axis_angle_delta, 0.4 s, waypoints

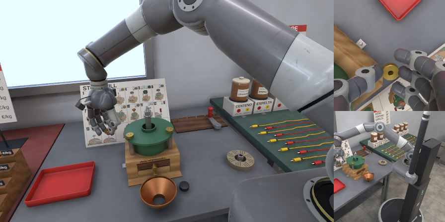R 582 471 153, 2 2 -100, 68 73 3, 22, tips 0 -22 176, 30 15 176, 0 24 179, -30 16 176. Base. Camera -80 323 533, 89 -13 -44, -16 -99 -3

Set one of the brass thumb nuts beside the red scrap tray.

position: -0.1 0.9 -9.0; rotation: 0.08 -0.01 -1.00 5.1; gripper: 0.7; thumb: 0.0 0.5 -0.2; index: 0.0 0.0 0.0; middle: 0.0 -1.0 -0.3; ring: 0.0 0.0 0.0
base: 0.0 0.0 0.0
